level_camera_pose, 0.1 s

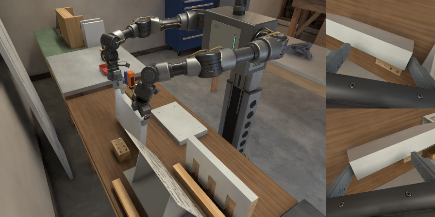R -256 707 1144, 22 90 -37, 46 -43 -77, 110. L -128 708 929, -22 90 37, 48 43 -77, 110. Base. Camera 937, -1 59 81, 100 1 0
R436677536522590463546457423110 L468677482478590537548543423110 B500500500

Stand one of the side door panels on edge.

R438675534524588460546453425110 L467676485476588540546547425110
